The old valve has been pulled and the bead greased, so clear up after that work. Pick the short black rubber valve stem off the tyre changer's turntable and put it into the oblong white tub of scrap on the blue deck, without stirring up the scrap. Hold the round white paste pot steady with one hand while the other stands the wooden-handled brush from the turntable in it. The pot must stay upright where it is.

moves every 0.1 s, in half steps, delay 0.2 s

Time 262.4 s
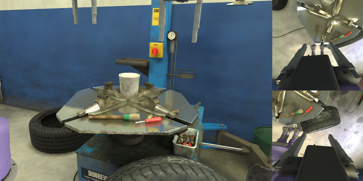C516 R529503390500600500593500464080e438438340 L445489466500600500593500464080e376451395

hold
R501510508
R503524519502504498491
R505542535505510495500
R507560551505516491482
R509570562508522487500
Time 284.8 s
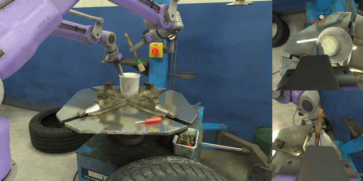C516 R495517488434548557557483580014e468466376 L480558521526586543590495457003e395487418

R489510575514516530500
R488522571514516530500
R485536563514516530500
R489556547512514526500
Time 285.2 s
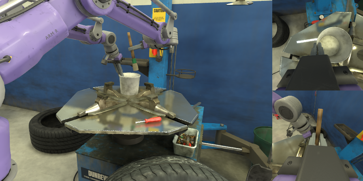C516 R493517504432526569569490572014e471476384 L480558521526586543590495457003e395487418

R494572529511512522500
R498570514506508513500
R499560504
R500544500
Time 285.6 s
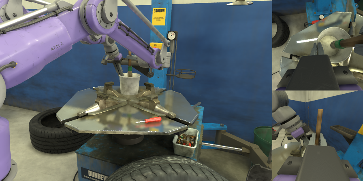C516 R491531515437504578578499563014e472487390 L480558521526586543590495457003e395487418

R500530500
R500520500
R500516500
R500510500
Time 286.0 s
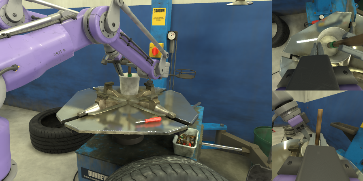C516 R491539515438504578578500562014e474493392 L480558521526586543590495457003e395487418

hold
hold
R500504502498500500530
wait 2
R500502500
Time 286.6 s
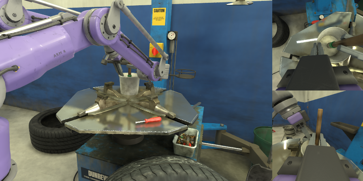C516 R491541515438504578578500562014e474495392 L480558521526586543590495457003e395487418

hold
hold
R505496493
R515488482
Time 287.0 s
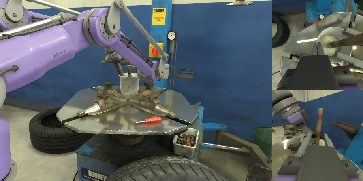C516 R491541515438504578578500562044e474495392 L480558521525586543590495457003e395487418

R529476464500500500536 L500502500501500504523
R544466446
R551460437
R552458435 L500500500
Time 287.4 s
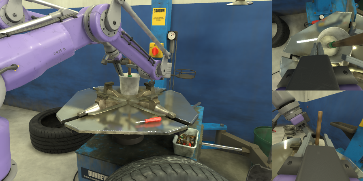C516 R494538511438504578578500562047e475491390 L480558521525586543590495457003e395487418

R544464444 L498492498
R532472458 L495478493
R520482475 L490462486
L482446481
